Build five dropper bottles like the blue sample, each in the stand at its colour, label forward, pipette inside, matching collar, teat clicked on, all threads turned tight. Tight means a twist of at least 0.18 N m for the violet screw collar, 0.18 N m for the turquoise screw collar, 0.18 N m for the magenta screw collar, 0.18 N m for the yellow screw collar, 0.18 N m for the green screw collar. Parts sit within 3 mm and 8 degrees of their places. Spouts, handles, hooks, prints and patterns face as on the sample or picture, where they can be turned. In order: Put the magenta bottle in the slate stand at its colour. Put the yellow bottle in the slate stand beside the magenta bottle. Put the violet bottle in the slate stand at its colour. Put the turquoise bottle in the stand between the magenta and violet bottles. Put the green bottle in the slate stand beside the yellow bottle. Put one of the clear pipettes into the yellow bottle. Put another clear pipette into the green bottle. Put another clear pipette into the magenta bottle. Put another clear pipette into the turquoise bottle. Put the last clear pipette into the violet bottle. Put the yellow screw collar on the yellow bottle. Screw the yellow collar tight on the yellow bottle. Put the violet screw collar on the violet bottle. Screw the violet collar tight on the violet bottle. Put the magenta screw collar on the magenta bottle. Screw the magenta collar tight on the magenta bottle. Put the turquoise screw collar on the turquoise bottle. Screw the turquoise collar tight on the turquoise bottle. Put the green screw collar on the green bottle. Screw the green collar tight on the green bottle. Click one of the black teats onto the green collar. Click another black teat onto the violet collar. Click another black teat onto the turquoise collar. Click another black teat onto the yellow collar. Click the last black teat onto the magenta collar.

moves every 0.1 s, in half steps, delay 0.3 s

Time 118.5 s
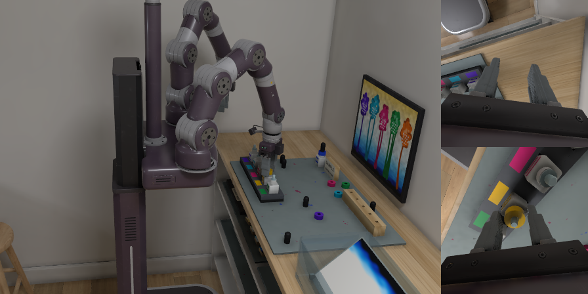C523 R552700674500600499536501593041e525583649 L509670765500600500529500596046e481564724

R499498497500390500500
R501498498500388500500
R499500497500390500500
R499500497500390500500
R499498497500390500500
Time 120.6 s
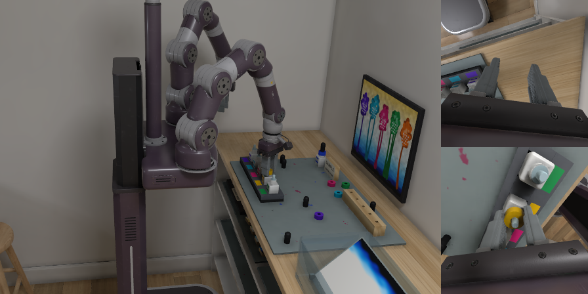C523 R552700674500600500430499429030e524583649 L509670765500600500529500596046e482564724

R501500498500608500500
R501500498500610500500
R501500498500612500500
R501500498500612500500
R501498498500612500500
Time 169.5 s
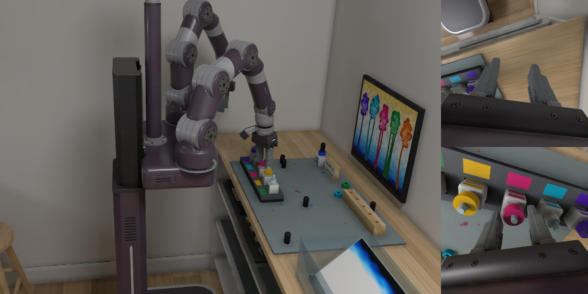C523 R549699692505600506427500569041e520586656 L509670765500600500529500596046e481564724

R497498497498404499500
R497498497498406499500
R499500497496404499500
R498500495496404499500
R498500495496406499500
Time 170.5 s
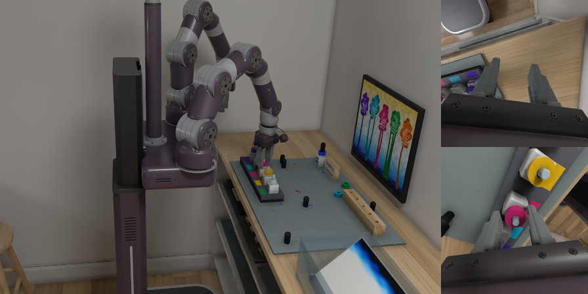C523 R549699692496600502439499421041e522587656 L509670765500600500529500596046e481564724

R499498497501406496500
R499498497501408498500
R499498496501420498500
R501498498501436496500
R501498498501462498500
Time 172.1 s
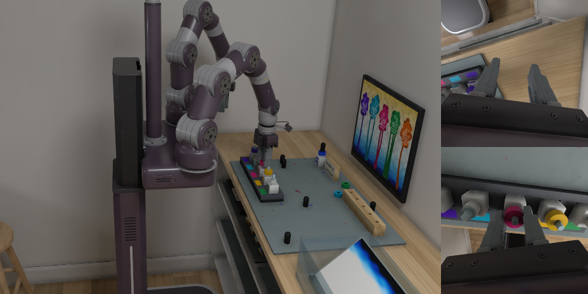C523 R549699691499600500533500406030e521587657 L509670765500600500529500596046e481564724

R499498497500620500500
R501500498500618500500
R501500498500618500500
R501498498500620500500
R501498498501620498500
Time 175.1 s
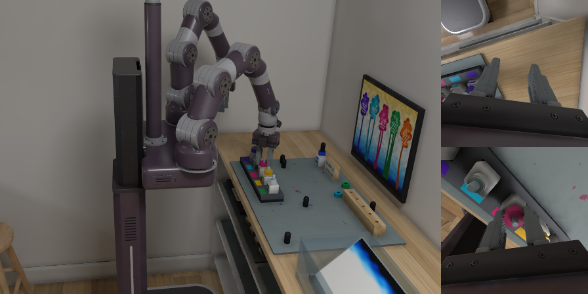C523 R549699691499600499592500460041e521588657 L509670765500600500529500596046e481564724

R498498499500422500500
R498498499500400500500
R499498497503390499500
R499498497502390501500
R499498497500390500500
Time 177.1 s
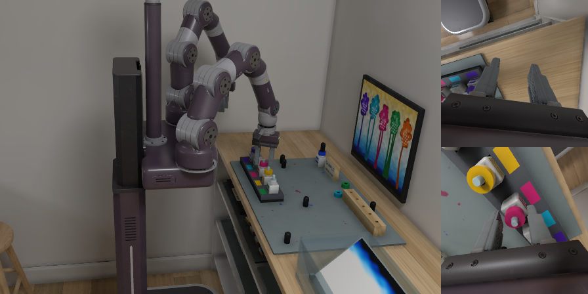C523 R549699691499600500402500517041e521587657 L509670765500600500529500596046e481564724

R498498499500410500500
R498498499500434500500
R499498497501464498500
R499498497501488498483
R499498497500498500500
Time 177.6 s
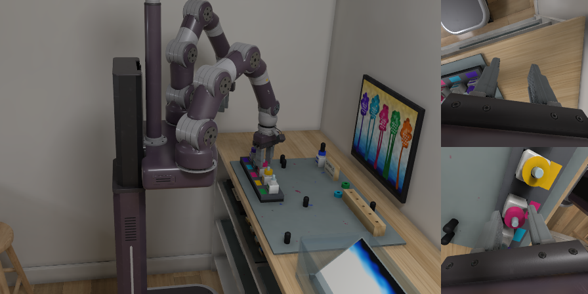C523 R549699691499600500434499425041e522588657 L509670765500600500529500596046e481564724

hold
hold
R498498499500502500491
R498498499500522500500
R499498497500550500500
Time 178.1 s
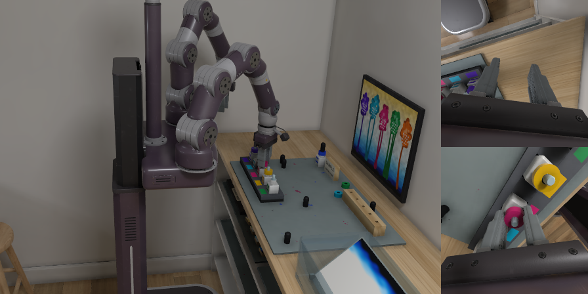C523 R549699691499600499443499418030e521588657 L509670765500600500529500596046e481564724

R499500497500578500500
R499500497500596500500
R499498497500604500500
R499498497502608501500
R499500497500608500500
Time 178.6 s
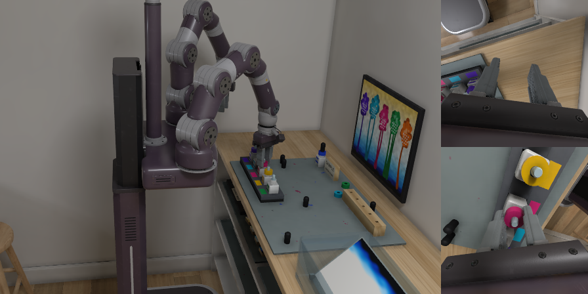C523 R549699691499600499414499449030e521588657 L509670765500600500529500596046e482564724

R498500499500608500500
R500500500500608500500
R501498498500608500500
R501500498502608501500
R501500498501608498500
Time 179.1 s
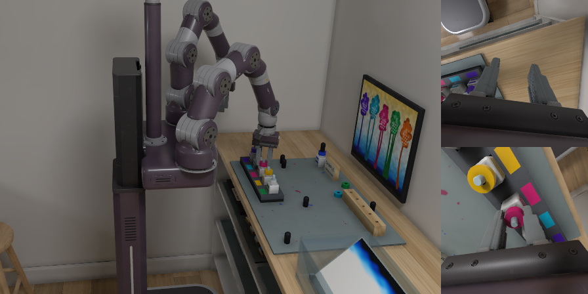C523 R548699691499600499410500544030e521588657 L509670765500600500529500596046e481564724

R501500498501606498500
R499500497500606500500
R499498497500608500500
R499498497500606500500
R499500497500588500500
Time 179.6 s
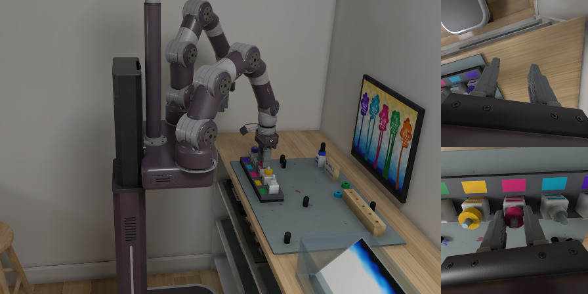C523 R549700691500600499477501597030e522588657 L509670765500600500529500596046e481564724

R499500497500566500500
R499500497500538500500
R499498497500516500500
hold
hold
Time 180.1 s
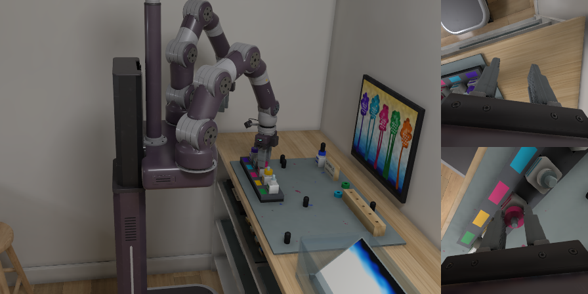C523 R549700691499600499556501583031e522588658 L509670765500600500529500596046e481564724

R499498497500520500500
R499498497500538500500
R499500497500542500500
R499500497502538501500
R499498497502526501500
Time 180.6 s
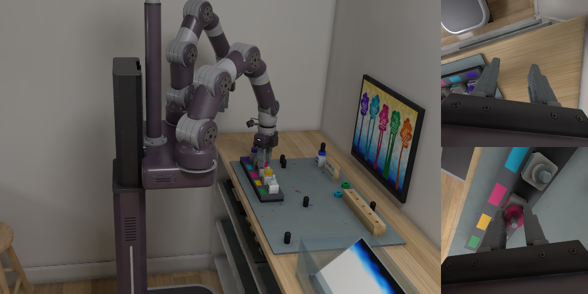C523 R549700691499600499565501576030e522588658 L509670765500600500529500596046e481564724

hold
hold
R499498497500502500511
hold
hold
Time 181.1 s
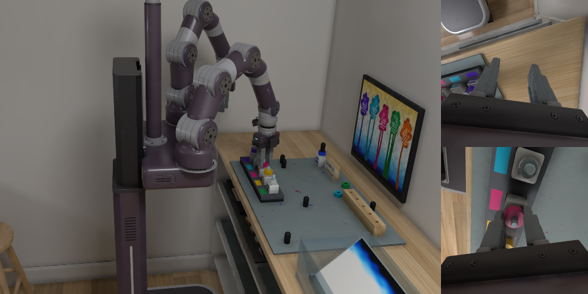C523 R549700691499600500582501558030e522588657 L509671765500600500529500596046e481564724

hold
hold
R499486497
R499470497
R501458496
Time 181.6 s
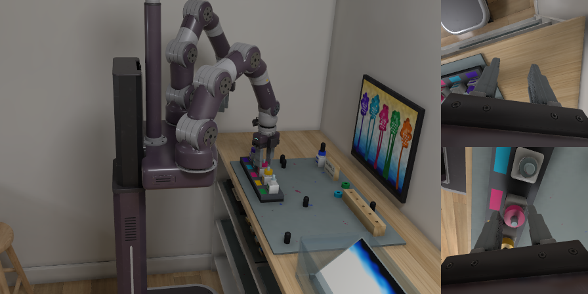C523 R549700691499600500582501557041e522588657 L509670765500600500529500596046e481564724

R509458493499498497500
R535474485499496497500
R562492475496494499509
R587510465496490499500
R602522458495486496500
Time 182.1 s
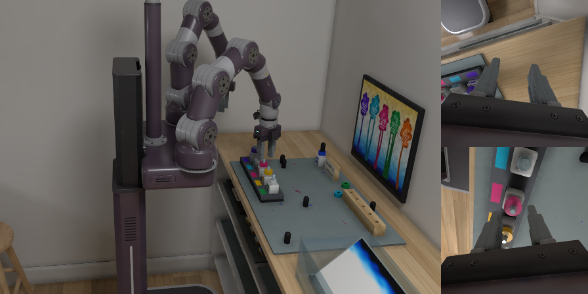C523 R550691690500600500581500558041e520583654 L509670765500600500529500596046e482564724

R610528454496486494500
R610530454496488494500
R609528456496488494500
R610530454496486494500
R610530454496486492500
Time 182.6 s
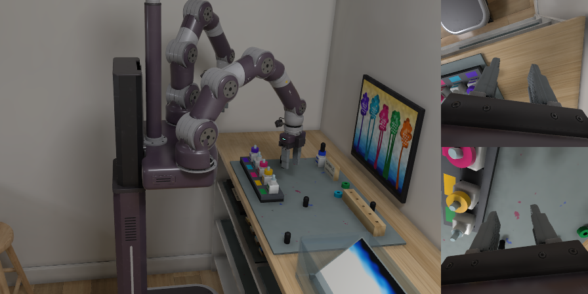C523 R575696681502600496575501566050e532590652 L509670765500600500529500596046e481564724

R607528455496486492500
R601528460496488494500
R590528462498488495500
R565522472498492495500
R540516484499494496500
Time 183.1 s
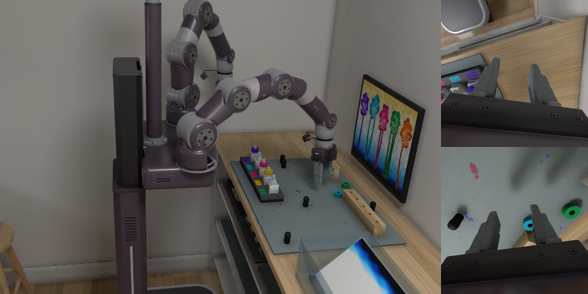C523 R607705669506600493566502575050e551610647 L509670765500600500529500596046e481563724

R517508495
hold
hold
hold
hold
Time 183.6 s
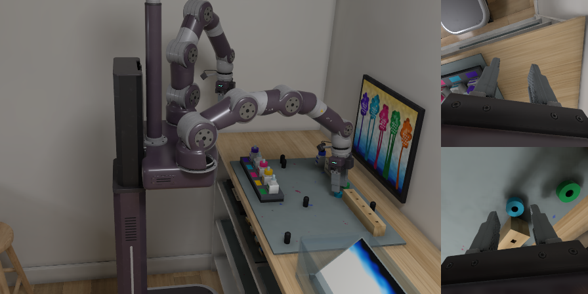C523 R617709665508599492562501578050e556618645 L509670765500600500529500596046e481563724

R499498497
R499506497
R499520497
R499528497
R499528497
R498520499
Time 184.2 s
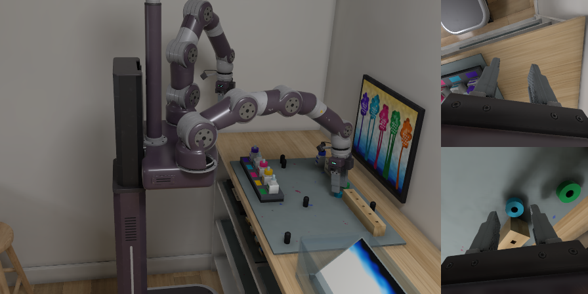C523 R617710665508599492562501578050e556619645 L509670765500600500529500596046e481564724

R498508499
hold
R499498497501500498460
R499498497501500498460
R498498499500500500468
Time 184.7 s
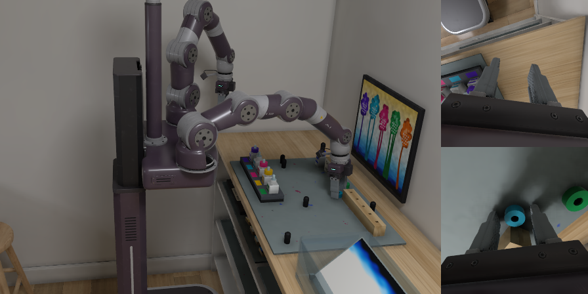C523 R617715665508599492562501578050e557623645 L509670765500600500529500596046e481563724

hold
hold
R499498497
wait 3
R498482499
R498462499
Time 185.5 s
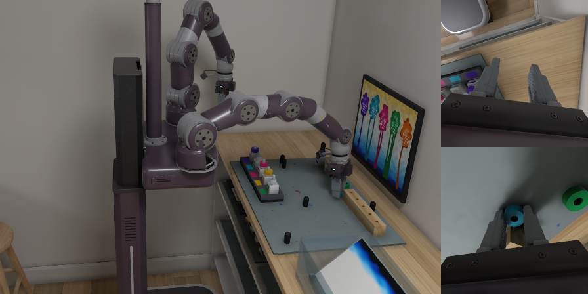C523 R617715665509599492562501578030e557623645 L509670765500600500529500596046e481564724

R495430496
R489410496500498500500
R480410508500486500500
R469424521499470502500
R442446539499446502500
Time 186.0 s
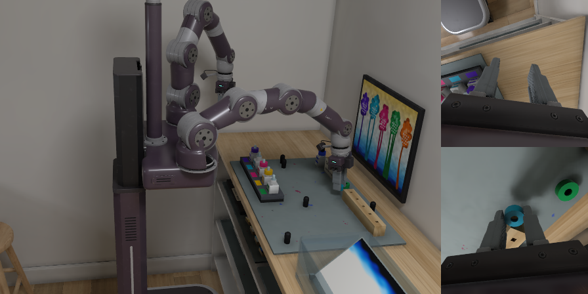C523 R617705665509599493562500578030e556617645 L509670765499600500529500596046e481564724

R415464553500424500500
R397480563500410500500
R387490566499404502500
R387496566499400502500
R387498566499400502500
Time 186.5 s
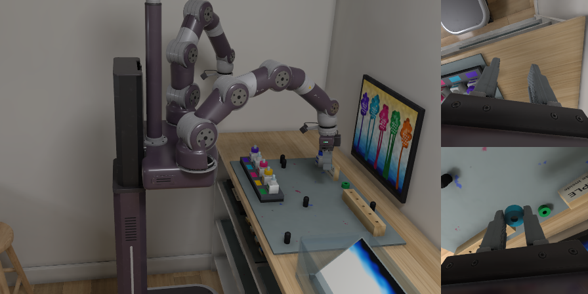C523 R600690676512599499513500599030e542595647 L509670765499600500529501596046e481564724

R385498567499400502500
R385498567499400502500
R385498567502400501500
R388498564501404503500
R402498554499416502500
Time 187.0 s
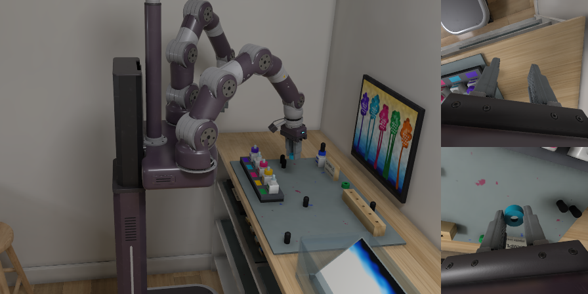C523 R573689692510599507436501577030e530587652 L509671765499600500529501596046e482564724

R421502542499432502500
R445504529502454501500
R466506518502472501500
R483504507502486501500
hold
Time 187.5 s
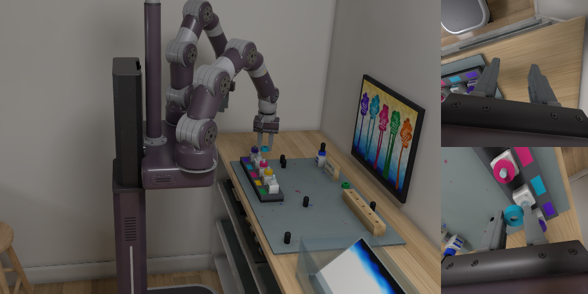C523 R548690707502599511401500511030e518585659 L509670765500600500529500596046e481564724

hold
hold
R498506499
R496514499
R496522499
R499524497500500500500
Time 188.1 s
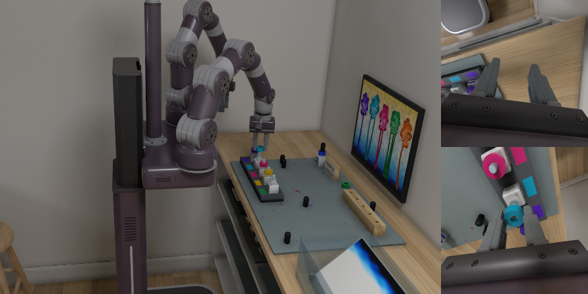C523 R546691708501599512400500505030e517586660 L509670765500600500529500596046e481564724

R501520498
R503516499
R501514498
R499510497500504500500
R499504497500524500500
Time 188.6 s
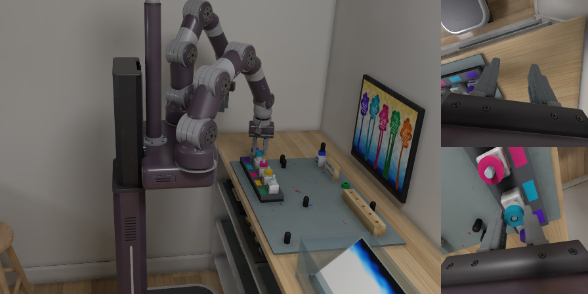C523 R545696708500599512400500505030e518588661 L509670765500600500529500596046e481564724

R499502497500548500500
R499502497500560500500
R499502497500562500500
R499502497500562500500
R499502497500562500500
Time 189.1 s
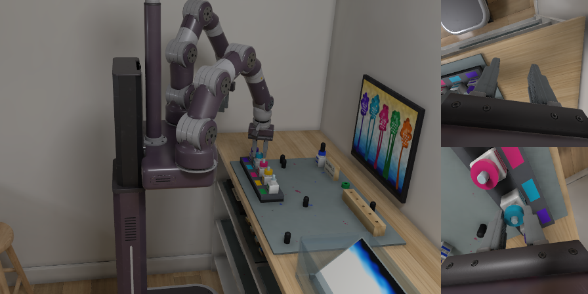C523 R546698708503599511404500527030e518589663 L509670765500600500529500596046e482564724

R499502497500564500500
R499502497500564500500
R499502497502562501500
R499502497502562501500
R499502497500562500500
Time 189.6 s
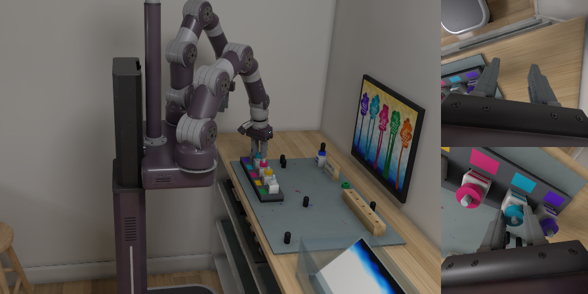C523 R546698708509599507434501575030e516589664 L509670765500600500529500596046e481564724

R499502497500564500500
R499502497500564500500
R499502497500562500500
R499502497502562501500
R499502497502564501500
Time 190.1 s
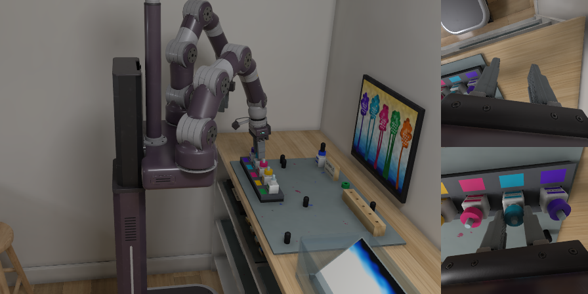C523 R546698708512599501485501599030e516591666 L509670765500600500529500596046e481564724

R497502497500564500500
R497502497500562500500
R499502497500562500500
R499502497502564501500
R499502497502564501500
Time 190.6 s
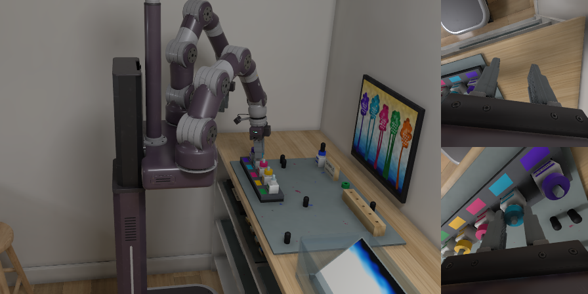C523 R546698708511599494541501591030e516593667 L509670765500600500529500596046e481564724

R499502497500562500500
R499502497500562500500
R499502497500564500500
R499502497500564500500
R499502497500562500500
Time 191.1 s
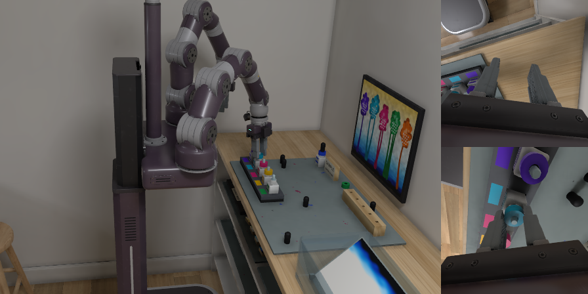C523 R546698708506599489583501555030e517595669 L509670765500600500529500596046e481564724

R499502497500562500500
R498502499500562500500
R498502499501560498500
R499502497503552499500
R499502497502532501500
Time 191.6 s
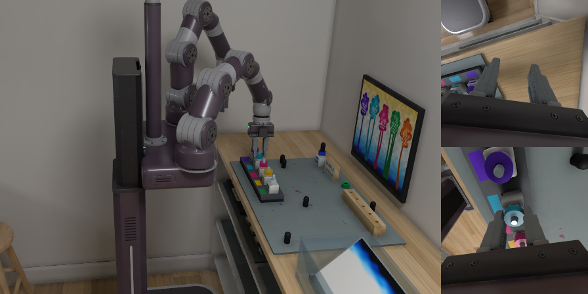C523 R546698708499599487600501501030e519597669 L509670765500600500529500596046e481564724

hold
hold
R499498497
hold
hold
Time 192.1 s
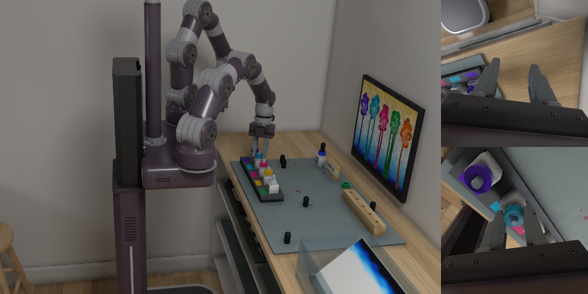C523 R546698708496599488596501472030e520597669 L509670765500600500529500596046e481564724

hold
R499498497500500500511
hold
R500500500500498500500
R500500500501476498500
R501502498501446498500
R499500497503424499500
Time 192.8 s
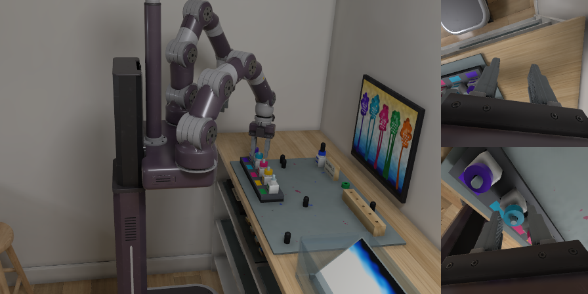C523 R546698708496599488596501472041e520597669 L509670765500600500529500596046e481564724

R499500497502412501500
R503498499502406501500
R503498499502404501500
R500498500502406501500
R500498500502406501500
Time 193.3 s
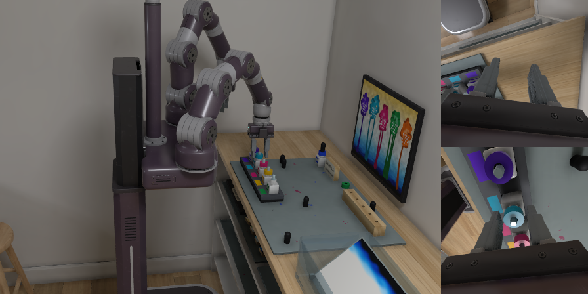C523 R546699708502599489598501522041e518596669 L509670765500600500529500596046e481564724

R500498500502404501500
R500498500501404503500
R498498499501406503500
R498498499499406502500
R498498499499406502500
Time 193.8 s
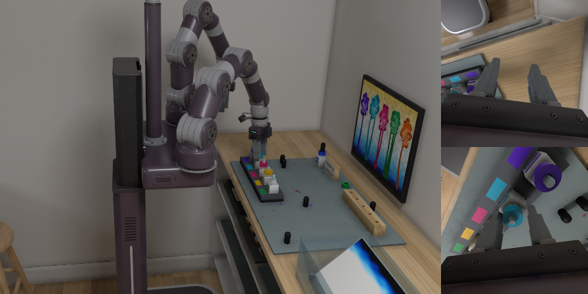C523 R547699708508600495545501589041e517593667 L509670765500600500529500596046e481564724

R498498499499404502500
R498498499499404502500
R498500499499404502500
R498500499499406502500
R497498497500406500500
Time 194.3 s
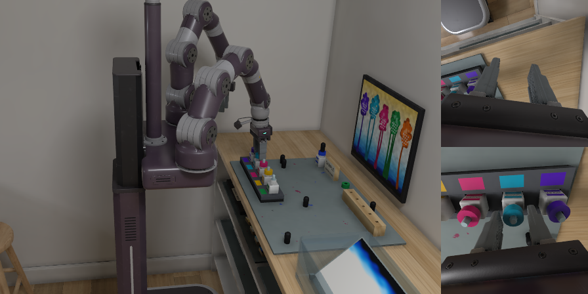C523 R546699709506600502461501592041e517592665 L509670765500600500529500596046e481564724

R497498497498404499500
R497498497498404499500
R498498499498406499500
R499498497498406499500
R497498497498406499500
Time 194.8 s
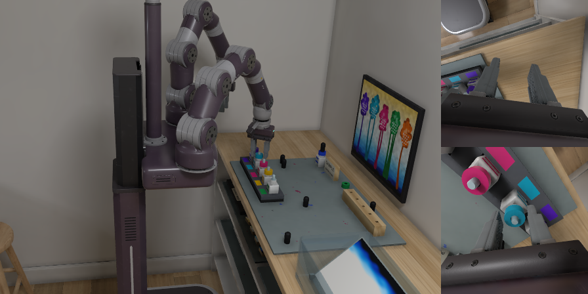C523 R546699709501600505404500528041e519592665 L509670765500600500529500596046e481564724

R497498497498404499500
R497500497499406497500
R499500497499406497500
R499498496499406497500
R499498496499404497500
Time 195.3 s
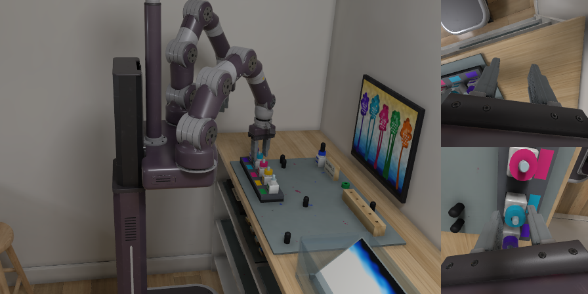C523 R546699708497600502422499438041e520593665 L509670765500600500529500596046e481564724

R499498497499404497500
R499498497501404498500
R501498498501406498500
R501498498501408498500
R499498497501420498500
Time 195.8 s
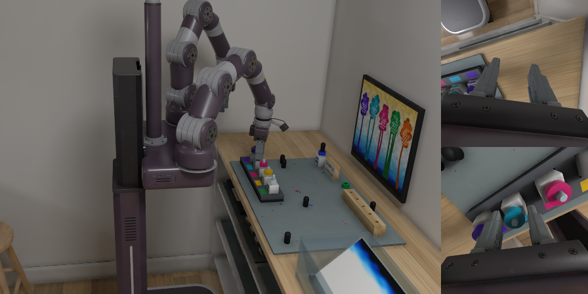C523 R546699708498600499498499400041e520593666 L509670765500600500529500596046e481564724

R499498497503436499500
R499498497503462499500
R499498497501486498483
hold
hold
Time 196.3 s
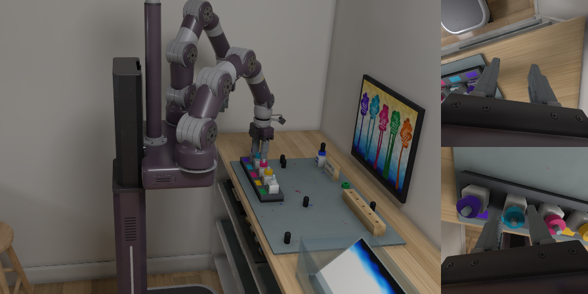C523 R546699708499600499561500421041e519593666 L509670765500600500529500596046e481564724

hold
R499500497500502500500
R499500497500524500492
R499500497499556502500
R499500497501586503500
R498500499502606501500
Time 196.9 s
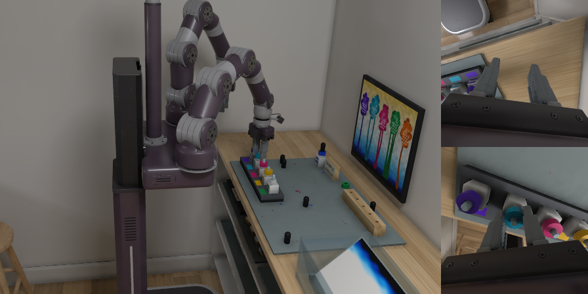C523 R546699708500600499564499423030e519593666 L509670765500600500529500596046e481564724

R498500499500616500500
R498500499500618500500
R498500499502618501500
R500500500502620501500
R500500500502620501500
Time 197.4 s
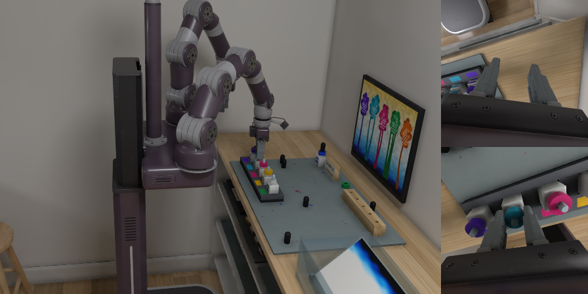C523 R546699708500600499493499400029e519593666 L509670765500600500529500596046e481564724

R500500500501620498500
R500500500501618498500
R500500500503618499500
R502500501503620499500
R502500501502618501500
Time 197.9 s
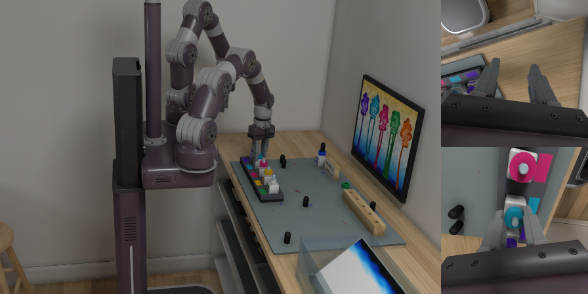C523 R546699708499600499404499471029e519593666 L509670765500600500529500596046e481564724

R503500499500620500500
R501500498501618498500
R501500498501618498500
R501500498501620498500
R501500498500620500500
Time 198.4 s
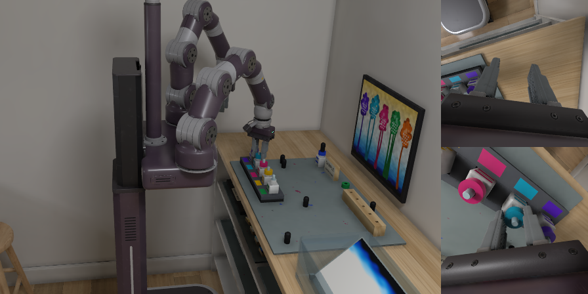C523 R546699708499600499423499564029e520593666 L509670765500600500529500596046e481564724

R501500498500620500500
R501500498500618500500
R501500498500618500500
R499500497500620500500
R499500497500620500500
